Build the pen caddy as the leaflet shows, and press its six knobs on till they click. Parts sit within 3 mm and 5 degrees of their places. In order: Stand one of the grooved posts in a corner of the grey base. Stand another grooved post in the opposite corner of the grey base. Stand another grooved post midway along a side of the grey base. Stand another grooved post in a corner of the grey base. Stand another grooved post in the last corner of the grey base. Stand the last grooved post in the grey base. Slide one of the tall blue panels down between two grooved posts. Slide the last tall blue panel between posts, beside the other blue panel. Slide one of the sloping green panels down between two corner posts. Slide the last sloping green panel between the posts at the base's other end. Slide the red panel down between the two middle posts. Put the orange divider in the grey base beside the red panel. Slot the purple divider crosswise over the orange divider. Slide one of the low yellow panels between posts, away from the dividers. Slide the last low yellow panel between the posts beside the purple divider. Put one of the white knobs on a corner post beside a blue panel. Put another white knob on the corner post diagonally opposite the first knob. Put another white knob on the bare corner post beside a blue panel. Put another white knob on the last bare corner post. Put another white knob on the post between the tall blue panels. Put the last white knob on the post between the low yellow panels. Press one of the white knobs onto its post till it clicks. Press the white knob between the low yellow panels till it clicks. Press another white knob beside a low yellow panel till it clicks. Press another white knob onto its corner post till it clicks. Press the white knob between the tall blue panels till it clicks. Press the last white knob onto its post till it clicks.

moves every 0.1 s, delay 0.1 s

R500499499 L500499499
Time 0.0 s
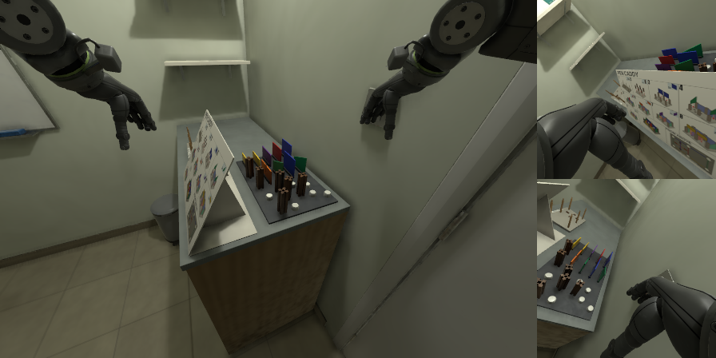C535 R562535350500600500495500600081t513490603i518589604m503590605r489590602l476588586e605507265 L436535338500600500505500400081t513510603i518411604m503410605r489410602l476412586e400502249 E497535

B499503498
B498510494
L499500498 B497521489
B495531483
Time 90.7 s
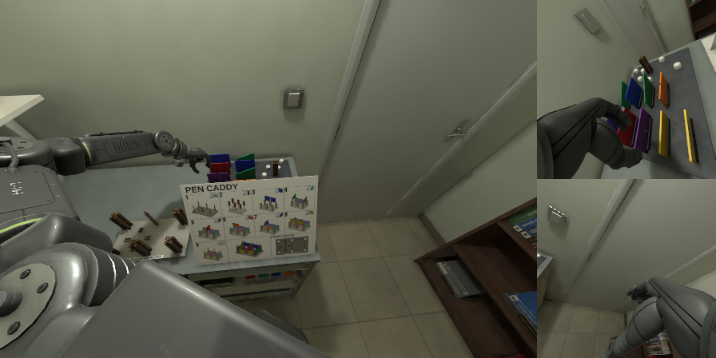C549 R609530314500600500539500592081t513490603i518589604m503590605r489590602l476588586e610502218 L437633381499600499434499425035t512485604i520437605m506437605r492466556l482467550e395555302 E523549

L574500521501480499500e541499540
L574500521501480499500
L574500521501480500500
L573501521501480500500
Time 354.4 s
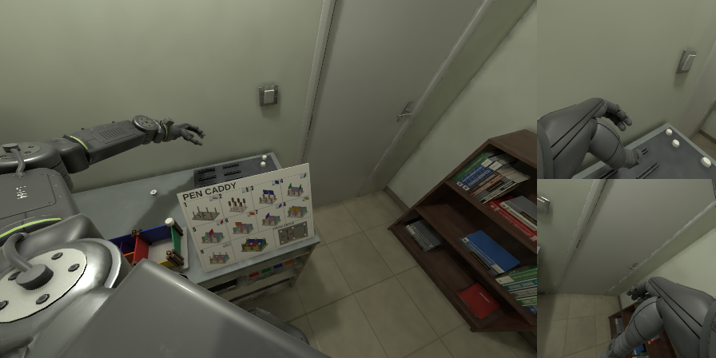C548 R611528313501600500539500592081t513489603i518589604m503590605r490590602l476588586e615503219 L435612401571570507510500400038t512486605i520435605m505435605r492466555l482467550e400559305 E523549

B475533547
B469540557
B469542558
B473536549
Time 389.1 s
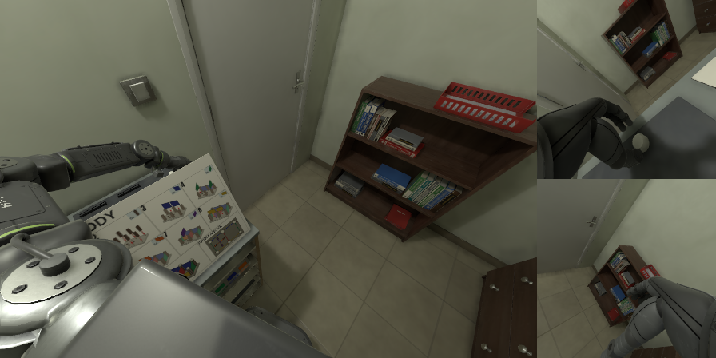C549 R609529314500600500539500592081t513489603i518589604m503590605r490590602l476588586e610502219 L419639375500600500430500429036t513485604i520437605m505437605r492466556l482467550e390559296 E523549

L500515498
L500511499
hold
hold
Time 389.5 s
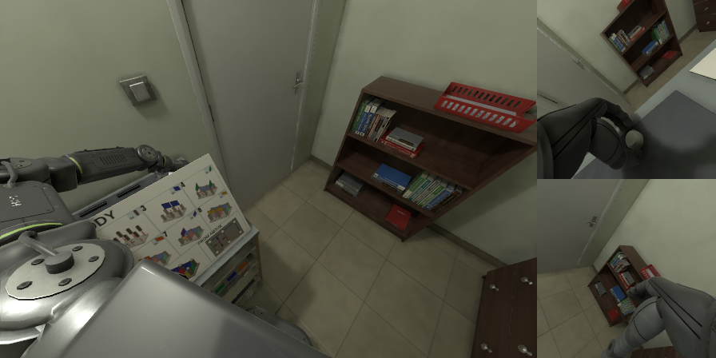C549 R609529314500600500539500592081t513489603i518589604m503590605r490590602l476588586e610502219 L419644375500600500430500429036t513485604i520437605m505437605r492466556l482467550e392561297 E523549

hold
hold
L501500498t500495500i500505500m500504500
hold
Li500505500m500504500
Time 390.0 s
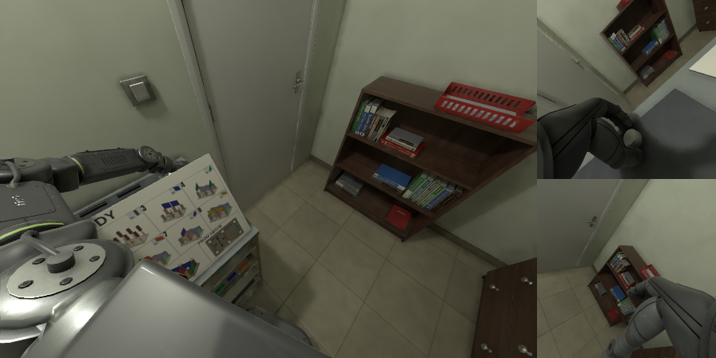C549 R609529314500600500539500592081t513489603i518589604m503590605r490590602l476588586e610502219 L419645375500600500430500429032t513483604i520439605m505438605r492466556l482467550e392562297 E523549

L500500499t500496500i500506500m500504500
Lt500496500i500506500m500504500
Li500506500m500504500
Lt500499500m500504500
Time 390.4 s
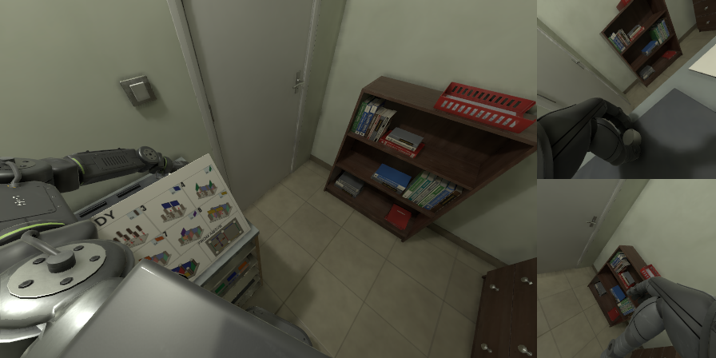C549 R609529314500600500539500592081t513489603i518589604m503590605r490590602l476588586e610502219 L419645375500600500430500429022t513479604i520445606m505443605r492466556l482467550e392562298 E523549

Lt500501500i499501499m500504500
Lm500504500
Lt500496499i499503499m501500500
Lt501488498i499506499m500502499r500500498l500500499
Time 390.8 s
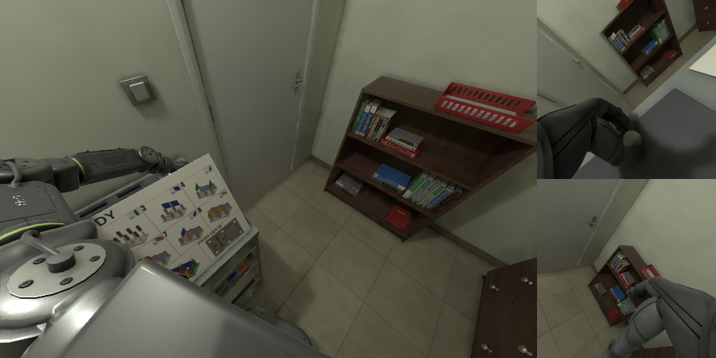C549 R609529314500600500539500592081t513489603i518589604m503590605r490590602l476588586e610502219 L419645375500600500430500429022t513481605i520446605m505447605r492466556l482467550e392562298 E523549

Lt501487497i499507499l500500498
Lt501487497i499507498m500505498r500500497
Lt501487497i499508498l501500498
Lr500500498l501500498
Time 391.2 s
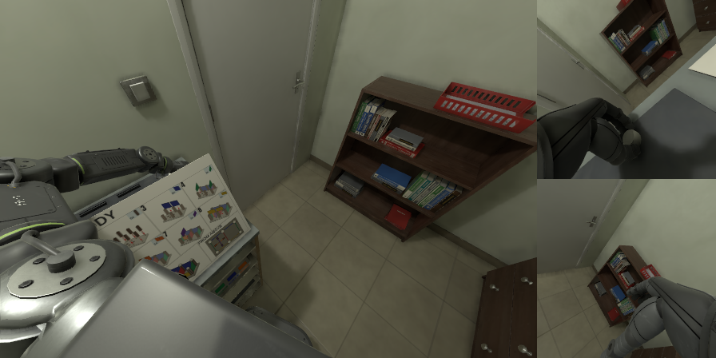C549 R609529314500600500539500592081t513489603i518589604m503590605r490590602l476588586e610502219 L419645375500600500430500429019t513478604i520447606m505446605r492466553l482467548e392562298 E523549

Li499509498m500506498r500500498
Lt501486496r500500498l500500498
Lt502486496r500500498l500500498
L500494499t502485496i498508497r500500498
L500486498i498509497r500500498l500500498
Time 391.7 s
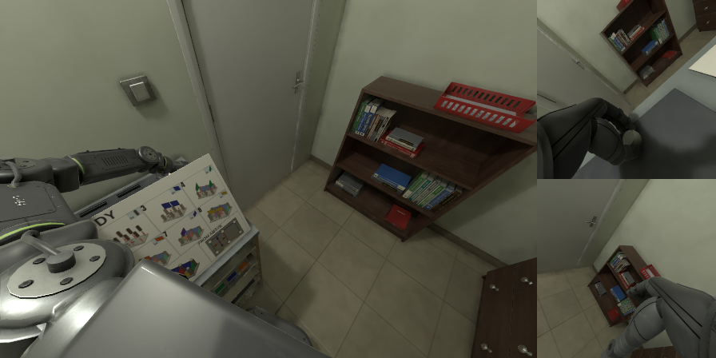C549 R609529314500600500539500592081t513489603i518589604m503590605r490590602l476588586e610502219 L419645375500600500430500429018t513478604i521448606m505446605r492466551l483467545e392562298 E523549

L501473496500501500500r499499498
L503460491500502500500t502484496m499506497l500499499
L505451484500504500500t502484495
L508445476500505500500t502483495i498510496m500507497r500499499
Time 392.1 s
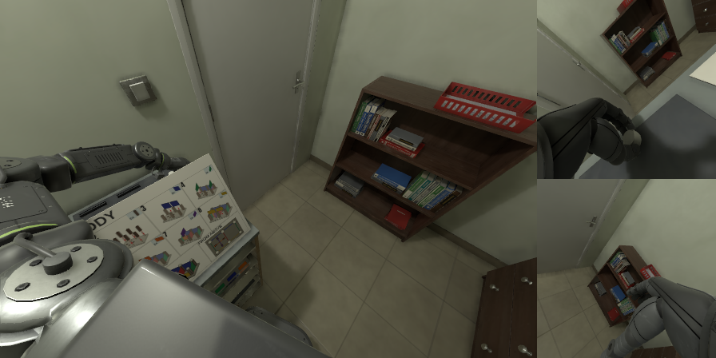C549 R609529314500600500539500592081t513489603i518589604m503590605r490590602l476588586e610502218 L419639374500600500429500429018t513478604i520448606m505446605r492466548l482467544e390559295 E523549

L509445470500507500500t502482494l500499499
L510447468500507500500i498511496r500499499
L508453472500507500500r500499499
L507464477e491494478
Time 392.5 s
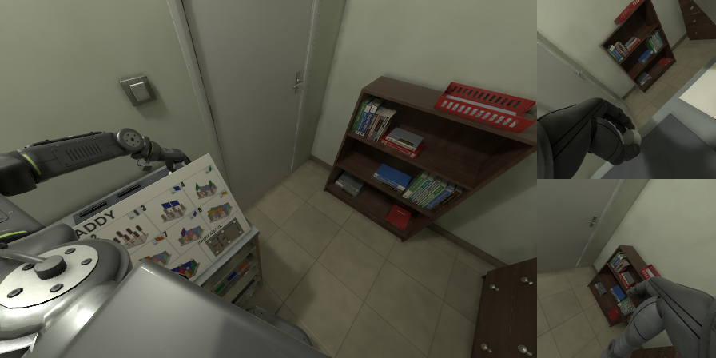C549 R609529314500600500539500592081t513489603i518589604m503590605r490590602l476588586e610502219 L421621366500600501425500434018t513478604i520448605m505446605r492465547l482465543e384552285 E523549

L505476485499504499500e495498485
L503487491499502499500
hold
hold
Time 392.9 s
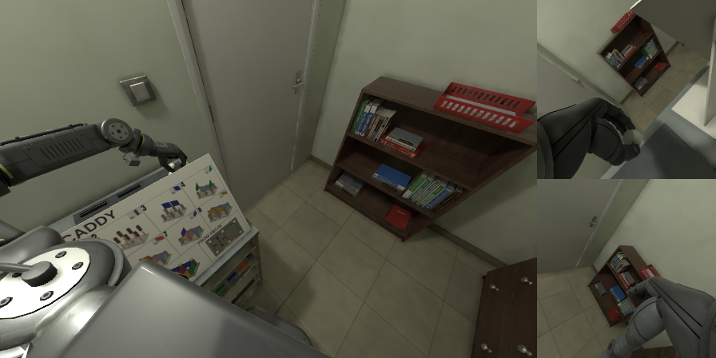C548 R609529314500600500539500592081t513489603i518589604m503590605r490590602l476588586e610502219 L423612360500600500422500437018t513477604i520448605m505446605r492464547l482465543e382551279 E523549

hold
hold
B498500504
B493500514
B486501529
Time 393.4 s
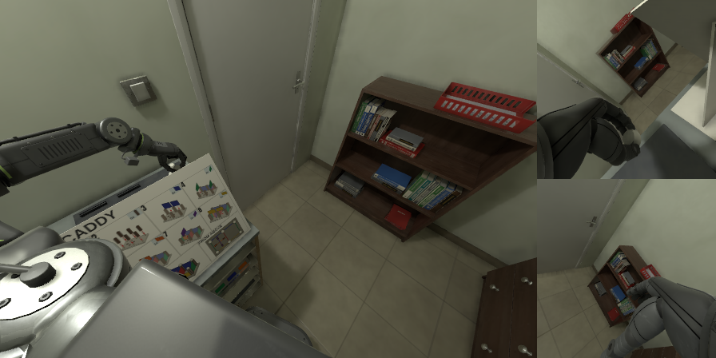C549 R609530314500600500539500592081t513489603i518589604m503590605r490590602l476588586e610502219 L423612360500600500422500438018t513477604i520448605m505446605r492464547l482465543e382551278 E523549

B478501543
Lt503483495 B472501556
B468500565
B465500571
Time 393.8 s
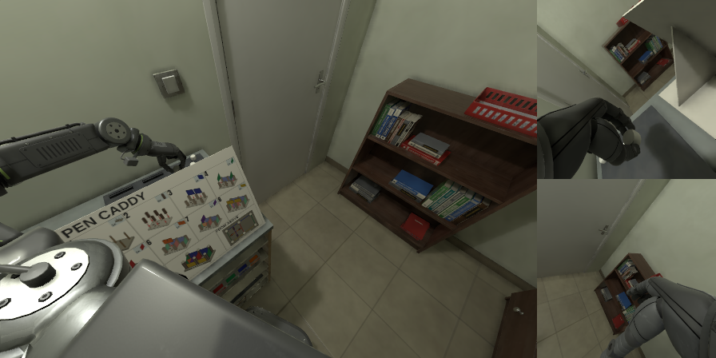C549 R609529313500600500539500592081t513489603i518589604m503590605r490590602l476588586e610502217 L423612359500600500422500438018t513478604i520448605m505446605r492464547l482465543e381550277 E523549

B464500573
B465500572
B467500567
B471501558
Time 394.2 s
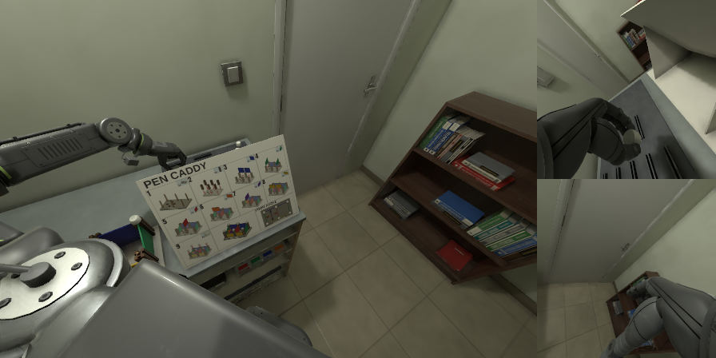C548 R610529314500600500539500592081t513489603i518589604m503590605r490590602l476588586e611502219 L423612360500600500422500438018t514478604i520448605m506447605r492464547l482465543e383551278 E523549

B477501547
B484500534
B491500519
hold
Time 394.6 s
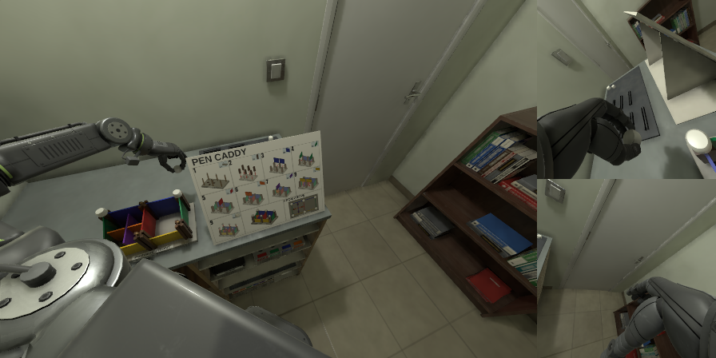C548 R610529314500600500539500592081t513489603i518589604m503590605r490590602l476588586e611502220 L424612360500600500422500438018t514478604i520448605m506447605r492464547l482465543e383551280 E523549

hold
hold
hold
hold
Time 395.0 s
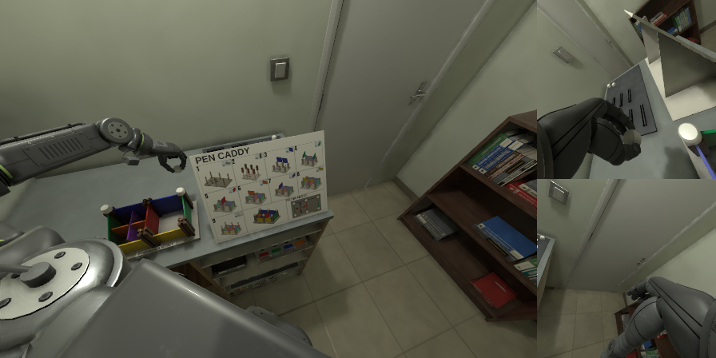C549 R609530314500600500539500592081t513490603i518589604m503590605r490590602l476588586e610502219 L423612360500600500422500438018t514478604i520448605m506447605r492464547l482465543e382551278 E523549

hold
hold
hold
hold
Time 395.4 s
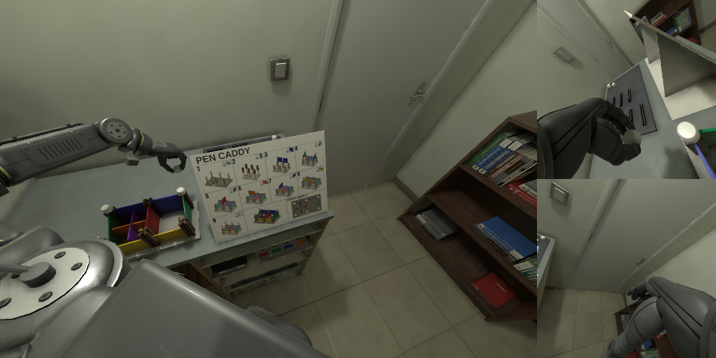C548 R609529314500600500539500592081t513489603i518589604m503590605r490590602l476588586e610502219 L423611360500600500422500438018t514478604i520448605m506447605r492464547l482465543e382551279 E523549

L504499489500502500500
L507498477500505500500
L512496459500509500500
L516495446500512500500
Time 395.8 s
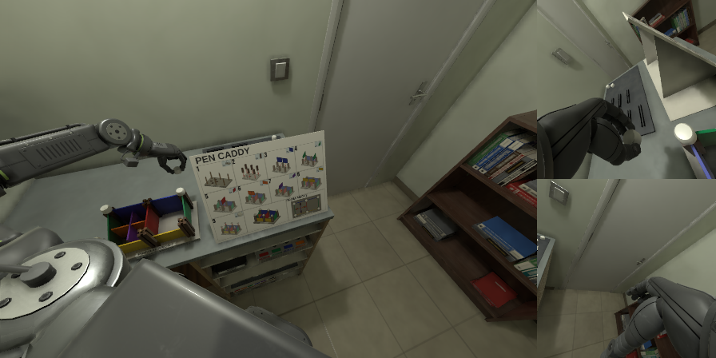C549 R609530314500600500539500592081t513489603i518589604m503590605r490590602l476588586e610502218 L424612357500600500421500439018t514478604i520448605m506447605r492464547l482465543e382550276 E523549

L520495437500514500500
L522495432500516500500
L523495430500517500500
L523496431499516499500t501483495i498512496m499506498
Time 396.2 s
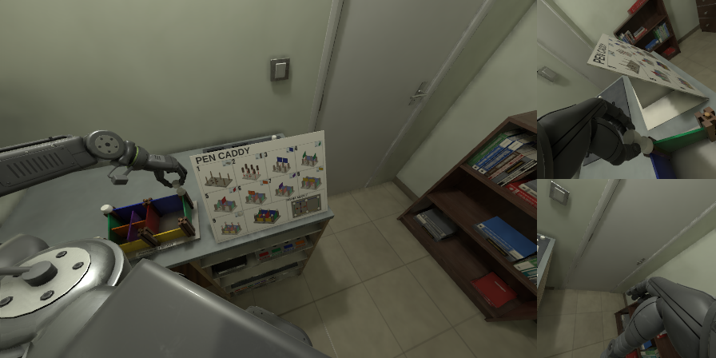C548 R609529314500600500539500592081t513489603i518589604m503590605r490590602l476588586e610502219 L430610340499600501413500451018t514478604i520448605m506447605r492464547l482465543e380546265 E523549

L520503440499514499500
L515511453499511499500e501499477
L509518470
L505520484499504500500
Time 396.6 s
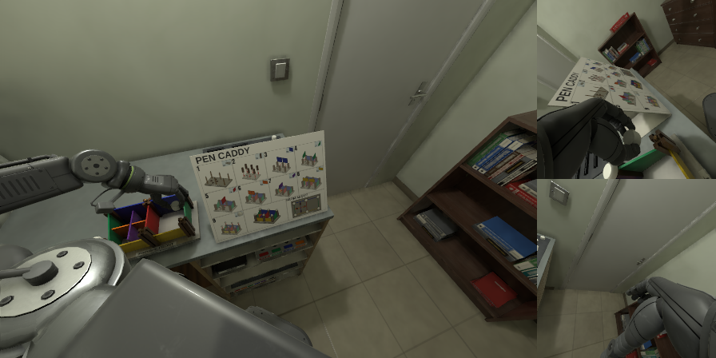C548 R609529314500600500539500592081t513489603i518589604m503590605r490590602l476588586e610502219 L436611320500600501406500466018t513478604i521448605m505447605r492464547l482465543e379543253 E523549

L502515494
hold
L500503499
hold
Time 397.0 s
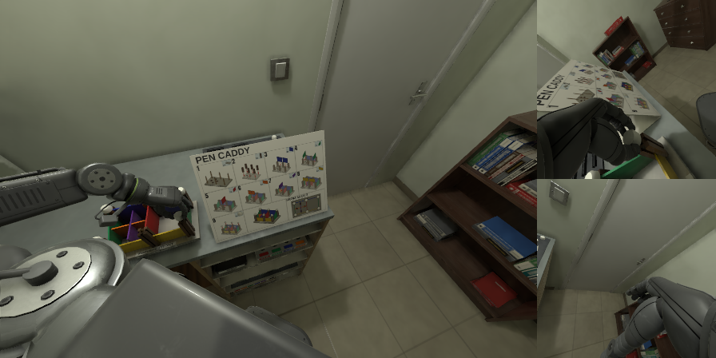C548 R610529314500600500539500592081t513489603i518589604m503590605r490590602l476588586e610502219 L437616316500600500405500469018t513478604i521448605m505447605r492464547l482465543e379544253 E523549

hold
hold
L500501498500500499500
L500503498500499498500
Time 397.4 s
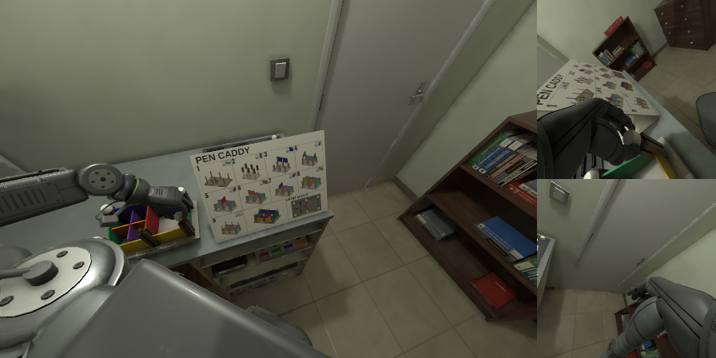C548 R609529314500600500539500592081t513489603i518589604m503590605r490590602l476588586e610502219 L437616316500600500405500469018t513478604i521448605m505447605r492464547l482465543e379544253 E523549

L500505498
L500505498
L500505498
L500504498
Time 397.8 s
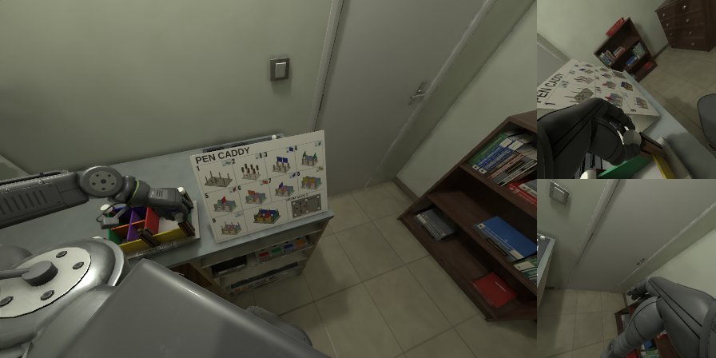C548 R609529314500600500539500592081t513489603i518589604m503590605r490590602l476588586e610502219 L437618316501600500405501468018t513478604i521448605m505447605r492464547l482465543e379544253 E523549

hold
L500501499
hold
hold
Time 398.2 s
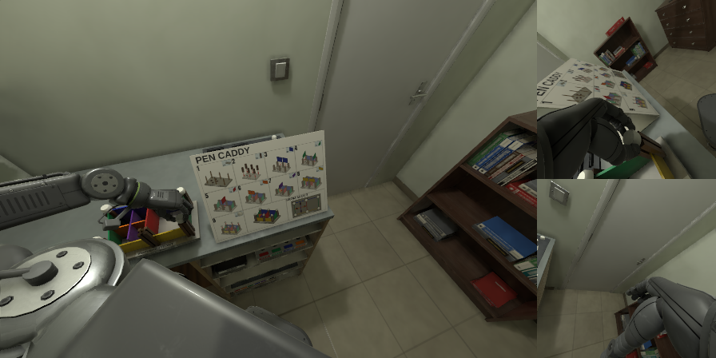C548 R610529314500600500539500592081t513490603i518589604m503590605r490590602l476588586e610502219 L437619316501600500405501468018t513478604i521448605m505447605r492464547l482465543e379545253 E523549

Li497512495
Lt502487497i498509497m500504499
L500501499t501496499i499503499m500501499
L500502499499500499500t500501500i501499500m500499500
Li500498500m500498500
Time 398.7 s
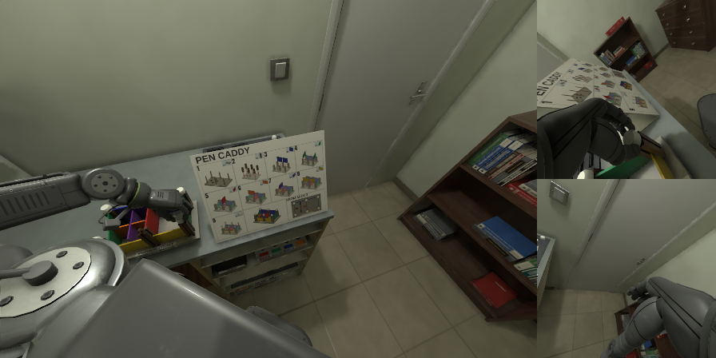C548 R609529314500600500539500592081t513489603i518589604m503590605r490590602l476588586e610502219 L437619316501600500405501468018t513478604i520448605m504447605r492464547l482465543e379545254 E523549

L500499499t500501500i500498500m500498500
L500490498t500502500i500498500m500497500
L500479499t500505500i500493500m500495500r500501501l500500501
L497469501500497500500t500507500i500491500m500493500l500501501
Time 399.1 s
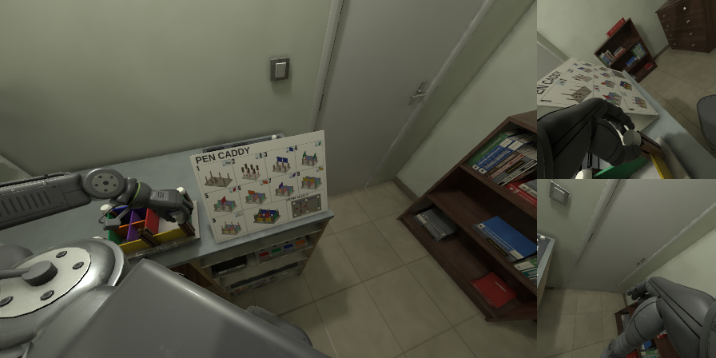C548 R609529314500600500539500592081t513489603i518589604m503590605r490590602l476588586e610502219 L437619316502600499405502468023t513480604i521445606m504444605r492464547l482465543e379545253 E523549

L493466505500494500500t500504500i499492500r500502505l500501503
L485474510500488500500i499496500m501496500r500501504l501502504
L479486516500482500500l501501505
L474496520500478500500r500499503
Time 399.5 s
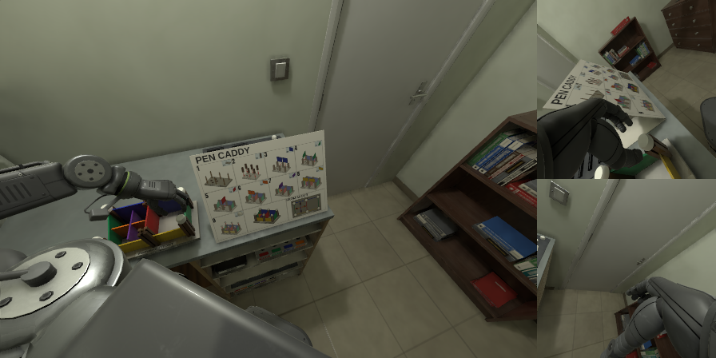C548 R609529314500600500539500592081t513489603i518589604m503590605r490590602l476588586e610502219 L435609318502600499407502463036t513485604i520436606m505437605r492466551l482466545e379543249 E523549

L472500521500476500500r500499503l500500503
L472501522500476501500r500500502
L472501521500476501500r500500502
L472502521501475501500
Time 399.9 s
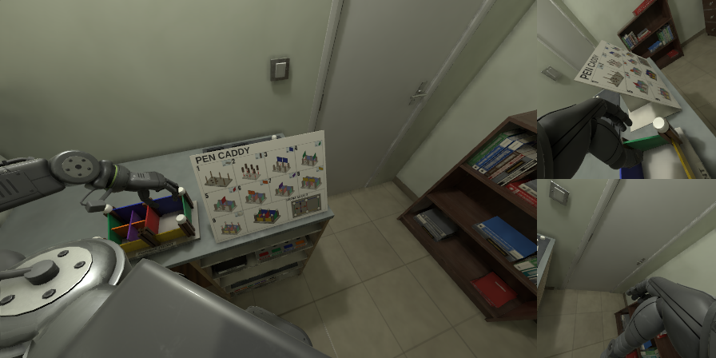C548 R610529314500600500539500592081t513489603i518589604m503590605r490590602l476588586e610502219 L427608325503600499420501440036t513485604i520436606m505436605r492465554l482467549e380541248 E523549

L472502521501475501500r500501501
L472502521501475500500e501493506
L472501522501476500500
L472501522500476500500
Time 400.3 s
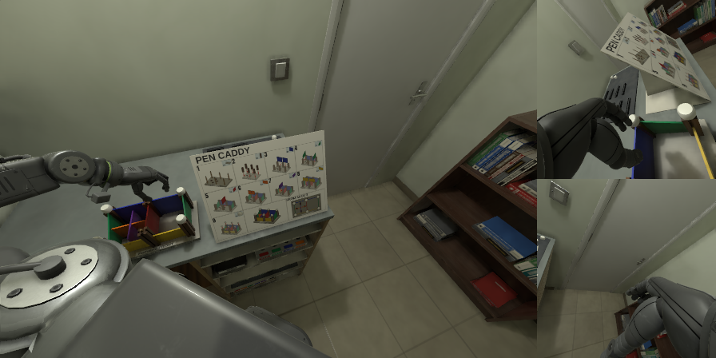C548 R610529314500600500539500592081t513489603i518589604m503590605r490590602l476588586e610502219 L417609332502600500439501420036t513485604i520436606m505436605r492466555l482467550e380538249 E523549

L472501522500476501500
L473502521500476501500
L473502521501475501500
L472502521501475501500
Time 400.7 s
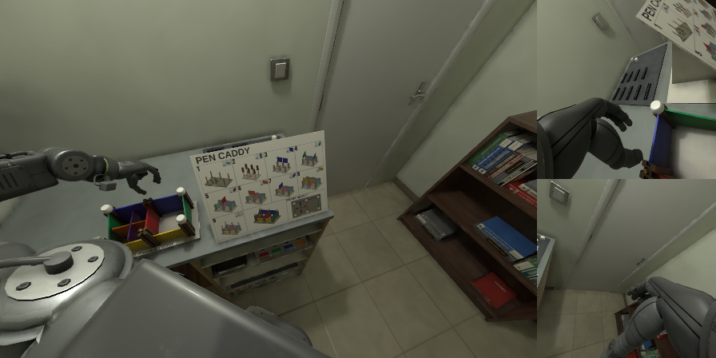C548 R610529314500600500539500592081t513489603i518589604m503590605r490590602l476588586e610502219 L408610340502600500463500407036t513485604i520436606m505436605r492466555l482467550e381535253 E523549

L472501521500475501500
L472501522500476501500
L472501522500475501500
L472502522501475501500
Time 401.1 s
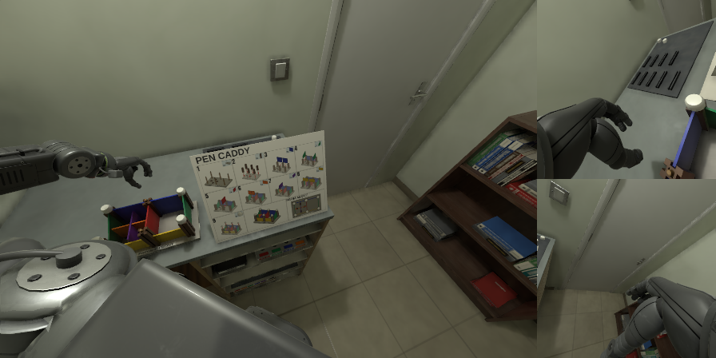C548 R609529314500600500539500592081t513489603i518589604m503590605r490590602l476588586e610502219 L399611347502600500490500400036t513485604i520436606m505436605r492466555l482467550e381534259 E523549

L472501522501475501500
L473501521501476501500
L475501519500478501500
L479501516500482500500
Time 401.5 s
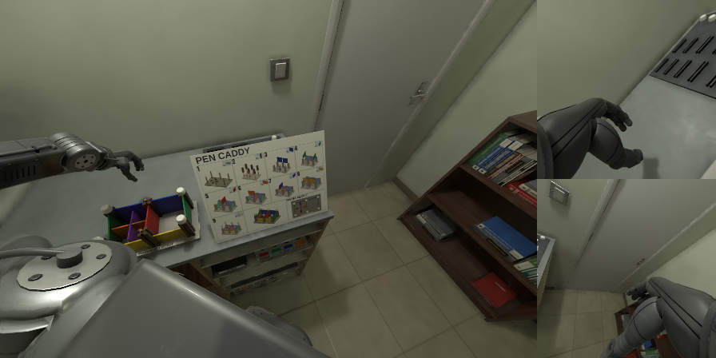C548 R609529314500600500539500592081t513489603i518589604m503590605r490590602l476588586e610502219 L390612355501600500518500402036t513485604i520436606m505436605r492466555l482467550e381537264 E523549

L485501512500486500500
L491500506
L496499502
hold
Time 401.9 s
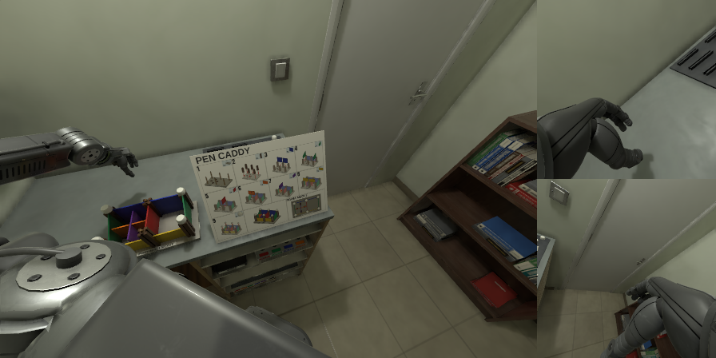C549 R609529314500600500539500592081t513489603i518589604m503590605r490590602l476588586e610502219 L384612359501600500535500406036t513485604i520436606m505436605r492466555l482467550e381540268 E523549

hold
hold
hold
B502500497
B507499488
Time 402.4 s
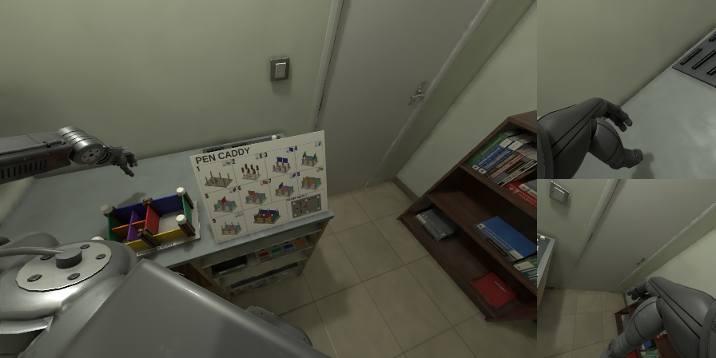C548 R609529314500600500539500592081t513490603i518589604m503590605r490590602l476588586e610502219 L384612360501600500536500407036t513485604i520436606m505436605r492466555l482467550e381540268 E523549

B514498474
B521497460
B528496448
B533495439
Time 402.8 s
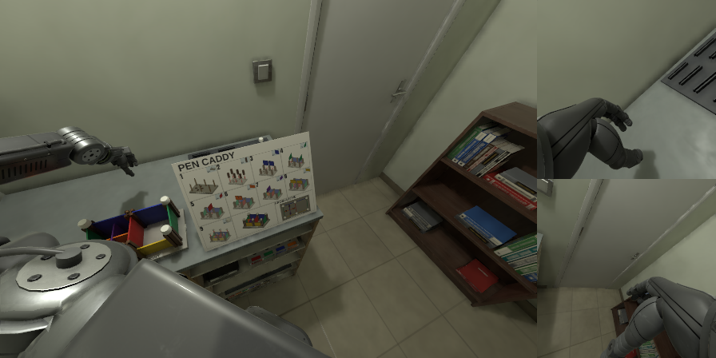C548 R610529314500600500539500592081t513489603i518589604m503590605r490590602l476588586e611502221 L384612360501600501536500407036t513485604i520436606m505436605r492466555l482467550e380540266 E523549

B537494431
B540493426
B541493423
B540493424
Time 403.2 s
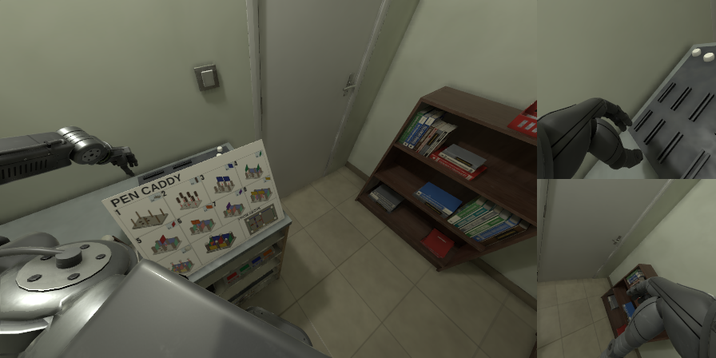C549 R610529314500600500539500592081t513489603i518589604m503590605r490590602l476588586e610502220 L384613360501600500536500407036t513485604i520436606m505436605r492466555l482467550e379540263 E523549

B539493427
B536493433
B532494441
B526496451
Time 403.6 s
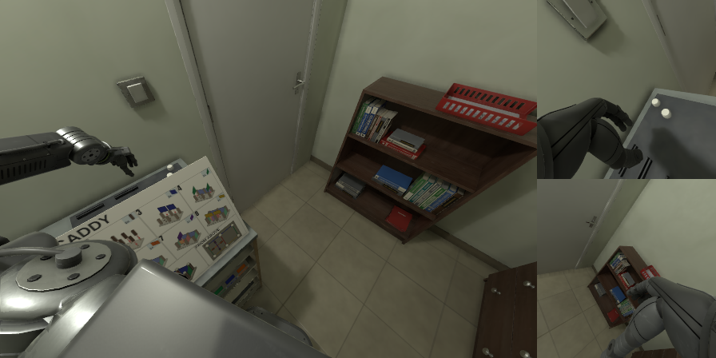C549 R610530314500600500539500592081t513489603i518589604m503590605r490590602l476588586e609502219 L384612359501600500536500407036t513485604i520436606m505436605r492466555l482467550e379540263 E523549

B520497463
B512498476
hold
hold
